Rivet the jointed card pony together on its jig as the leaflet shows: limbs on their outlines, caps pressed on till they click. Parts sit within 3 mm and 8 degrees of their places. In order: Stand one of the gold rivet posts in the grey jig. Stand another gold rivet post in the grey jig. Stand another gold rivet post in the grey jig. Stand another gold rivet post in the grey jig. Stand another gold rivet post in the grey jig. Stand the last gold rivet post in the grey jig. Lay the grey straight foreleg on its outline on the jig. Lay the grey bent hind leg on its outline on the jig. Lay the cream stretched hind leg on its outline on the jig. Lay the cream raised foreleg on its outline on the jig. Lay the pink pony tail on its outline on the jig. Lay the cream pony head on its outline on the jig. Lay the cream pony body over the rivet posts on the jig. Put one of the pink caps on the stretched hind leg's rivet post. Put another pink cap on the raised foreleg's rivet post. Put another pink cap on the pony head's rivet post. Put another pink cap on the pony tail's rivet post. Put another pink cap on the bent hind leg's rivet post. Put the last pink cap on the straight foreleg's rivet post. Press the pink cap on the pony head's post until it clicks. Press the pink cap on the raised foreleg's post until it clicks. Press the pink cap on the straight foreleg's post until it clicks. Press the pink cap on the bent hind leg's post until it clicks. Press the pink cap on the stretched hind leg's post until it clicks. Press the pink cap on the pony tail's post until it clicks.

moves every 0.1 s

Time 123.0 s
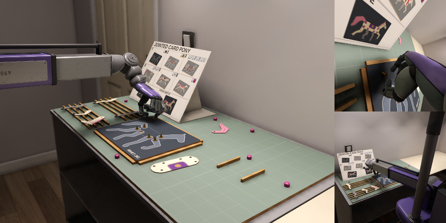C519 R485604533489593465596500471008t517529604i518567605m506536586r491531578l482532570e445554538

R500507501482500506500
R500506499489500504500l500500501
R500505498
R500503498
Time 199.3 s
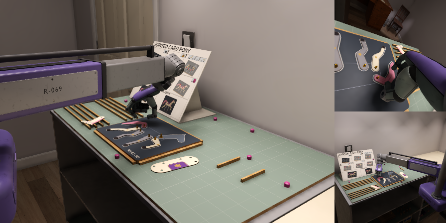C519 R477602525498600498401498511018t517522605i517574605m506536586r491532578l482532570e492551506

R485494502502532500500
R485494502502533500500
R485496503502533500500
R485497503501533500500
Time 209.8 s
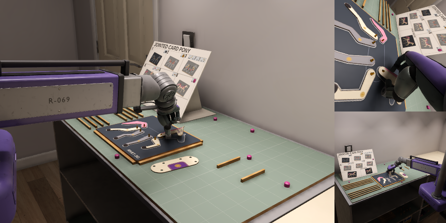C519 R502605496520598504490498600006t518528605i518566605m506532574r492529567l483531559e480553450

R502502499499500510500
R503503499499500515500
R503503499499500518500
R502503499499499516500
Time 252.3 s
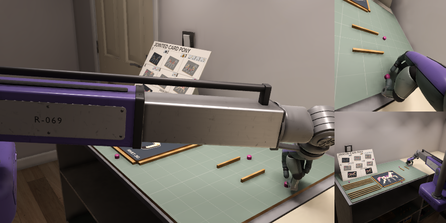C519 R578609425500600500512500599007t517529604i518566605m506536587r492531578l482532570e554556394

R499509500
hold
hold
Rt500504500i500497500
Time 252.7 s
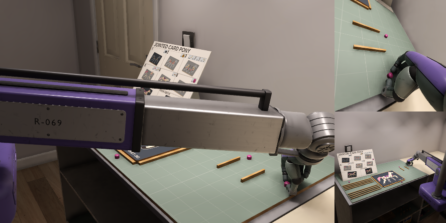C519 R578611425500600500512500599006t517529604i518565605m506536587r492531578l482532570e554558395

Rt500505500i500495500
hold
Rt500503499i501495499
Ri501495499
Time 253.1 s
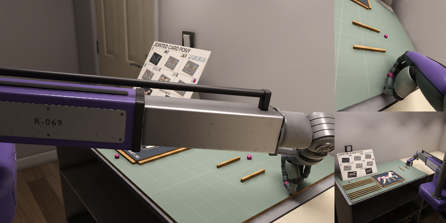C519 R578611425500600500512500599000t517534604i519561604m506536587r492531578l482532570e554558395

Rt500499500i500499500
Rt500500499i500498499m500500499r500500499
Rt501503498i501496498m500498496r500499496l501499497
R500499499m500498496l502499496
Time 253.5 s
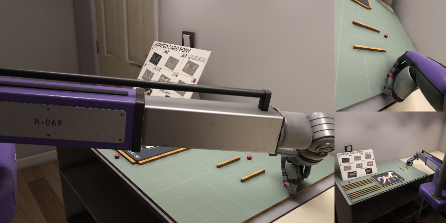C519 R578612425500600500512500599000t518534603i519560604m506535584r492531576l482532568e554559395

R500497499t501505498i501495498m500498496r500499496
R499496499m500498496r500499496l502500496
Rm500498496r500499496l501499496
Rt500504498m500499496r500499496l501499496
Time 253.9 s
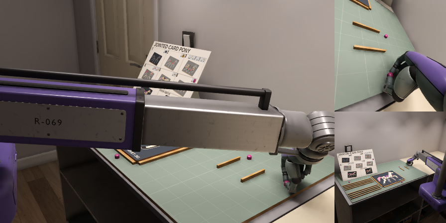C519 R578611425500600500512500599000t518535604i519560604m507533580r492529572l483531563e554558394

Ri501495497m500499496r500499496l500499496
Rm500499496r500499496
R500497500m500499496r500499496l500500498
R499488500m500499496r500500496l501501498
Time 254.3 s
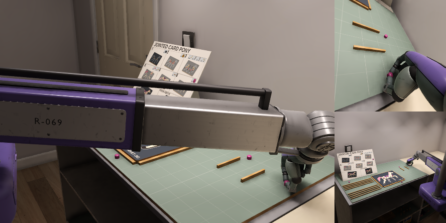C519 R579610425500600500512500599000t518535604i519559604m507532574r492528567l483530559e554558394

R497478502500499500500
R488468509500498500500m500500497r500500497
R477465518500497500500
R463473531500496500500
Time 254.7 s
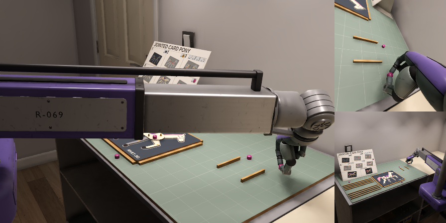C519 R573599430500600500509500600000t518535604i519560604m507531571r492528565l484531557e551549397

R451487541500495500500m500501498r500501497
R445497547500494500500
R444499548500494500500
R444500548500494500500
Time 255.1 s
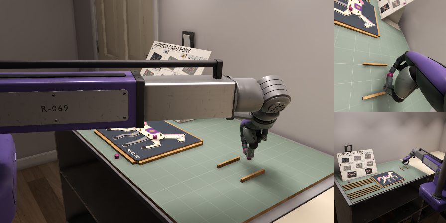C519 R553598447501600499502501600000t518535604i519560604m507532569r493529564l484531557e534546411

R443500548501494501500
R444500548501493501500
R444499548501494501500
R444499548500494500500
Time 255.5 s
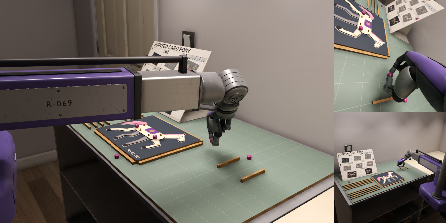C519 R532598465500600499494501600000t518535604i519560604m507532569r493529564l484531557e517546426

R443499548501494500500
R444499547501493500500
R444500547501493501500
R447502546501494501500
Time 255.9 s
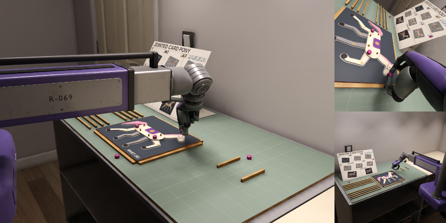C519 R511598483501600499486501599000t518535604i519560604m507532569r493529564l484531557e500546440

R451505542501495501500
R460507534501496501500
R470508525501497500500
R484505513501498500500
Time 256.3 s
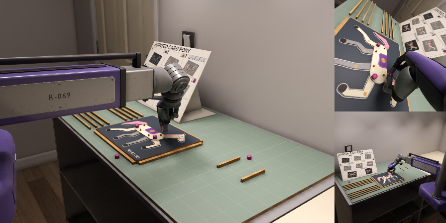C519 R497601495501600500481501598000t518535604i519560604m507532569r493529564l484531557e488548452

hold
hold
hold
hold
R500504499
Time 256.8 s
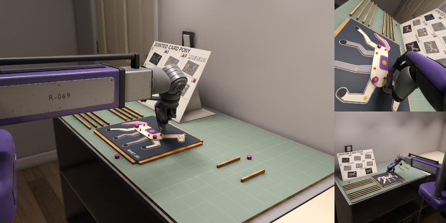C519 R496601496500600500480500598000t518535604i519560604m507532569r493529564l484531557e486549453

R500508499500500501500
R500510499
R500508499
R500507499
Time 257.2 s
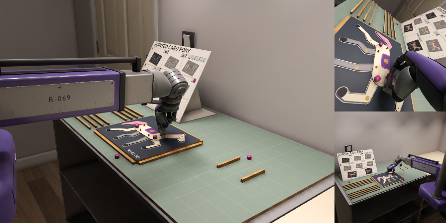C519 R496605496499600500480500598000t518535604i519560604m507532569r493529564l484531557e487552453

R500506499
hold
hold
hold
R500500499t500506496i501493496m500500502r499500499
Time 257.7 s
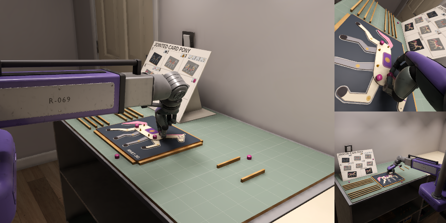C519 R496606496499600500480500598000t518535604i519560604m507532569r493529564l484531557e487553453

R500501499t500507496i501492496r499500500l500500502
Rt500502499i500497499m500500501r500501500l500500501
Rt500499500i500501500m500500499r500500499l501500500
Rl501500499
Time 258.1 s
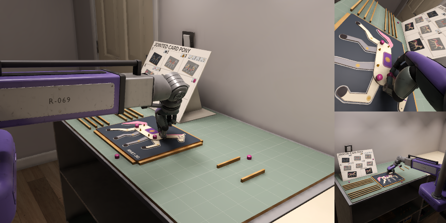C519 R496607496500600500480500598000t518535604i519560605m507532571r492529565l483531557e487554453

Rt500498500i500501500r500500499
Ri500501500
Rt500496501i500503500
Rt500495501i500505501m500501505r500500503l500500502
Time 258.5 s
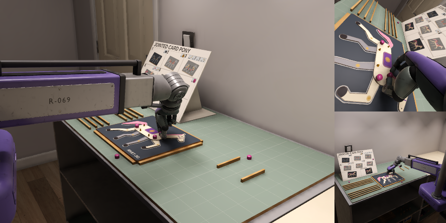C519 R496607496500600500480500598000t518532604i519562605m507532570r493529565l484531556e487554453

Rt499497500i499504501m500502510r499501506l499500509
Ri499502500m500502511l499500507
Rm500503510l499501509
R500496498m500502507r500501503l500501505
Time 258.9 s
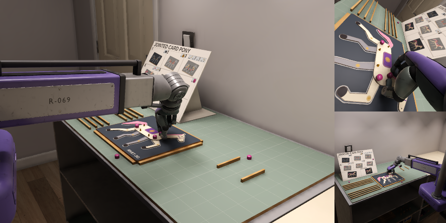C519 R496607496500600500480500598006t517529604i518566605m507534582r492530571l482531564e487554453

R500492498m500501503r500501503l500502504
R500486499m499501502r500501503l501501502
R502483498r499501503l500501502
R512483493500501500500
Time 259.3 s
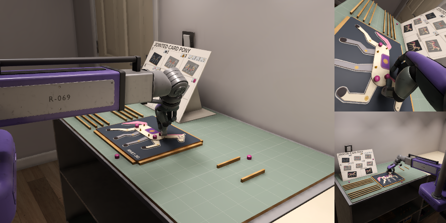C519 R497603496500600500480500598007t517529604i518566605m506536586r492531575l482532568e487550453

R525486486m500500501r500500502l500500502
R541490478500502500500
R552494473500502500500
R559497469500503500500l501500501
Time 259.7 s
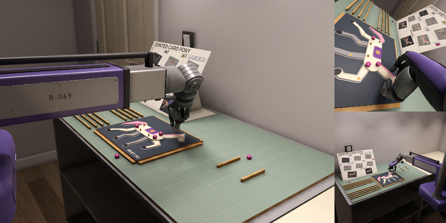C519 R510599489499600500482500598007t517529604i518566605m506536587r492532578l481532570e498547448

R561499468500503500500
R562499467500503499500
R562499467500503499500
R562499468500503499500
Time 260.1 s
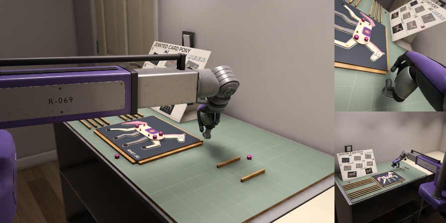C519 R533599478499600500486500599007t517529604i518566605m506536587r492532578l482532570e518547439

R561500468
R558504470499502499500
R553508472499503499500
R542511477
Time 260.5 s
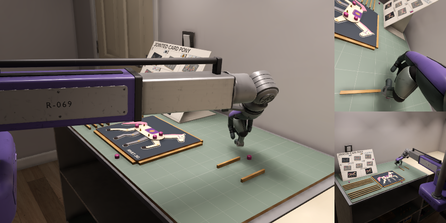C519 R555600467499600500489500599007t517529604i518566605m506536587r492532578l482532570e539549431

R530510483
R516507490
R506503496500501500500
hold
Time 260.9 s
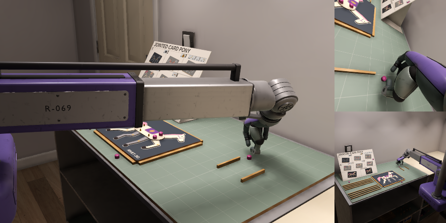C519 R564604462500600500490500600007t517529604i518566605m506536587r492532578l482532570e546551427

hold
R498509499
R499519499500500499500
R499522499
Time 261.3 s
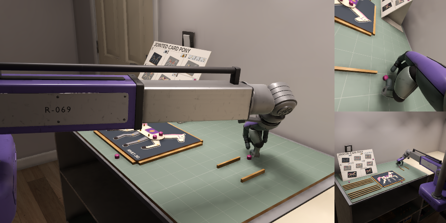C519 R563607462500600500491500600007t517529604i518566605m506536587r492532578l482532570e546554427

R499517499
R499509499
hold
hold
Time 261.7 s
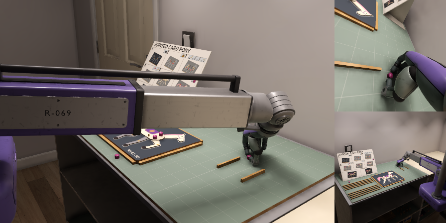C519 R563611462500600500491500600007t517529604i518566604m506536587r492532578l482532570e546558427

Rt500504500i500497501
Rt500505500i500496500
hold
Ri500495500
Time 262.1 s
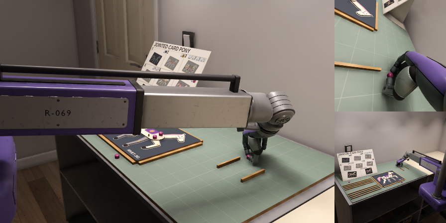C519 R563611463500600500491500600001t517534604i518564604m506536587r492532578l482532570e546558427

Rt500502500i500496500
Ri500496500
Rt501502500i501495499
Rt500499499i500498499
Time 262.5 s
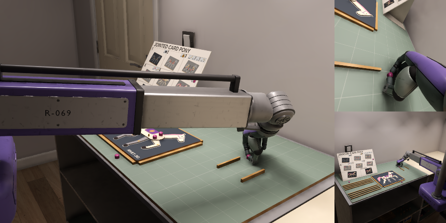C519 R563611463500600500491500600000t518535605i519561605m506536587r492532578l482532570e546558427

Rt501502497i501496498m500499496r500499496l501500497
Rm500498496l502499496
R499499498t501505498i501495498m500498496r500499496
R499497499t500504499m500498496r500499496l502499496
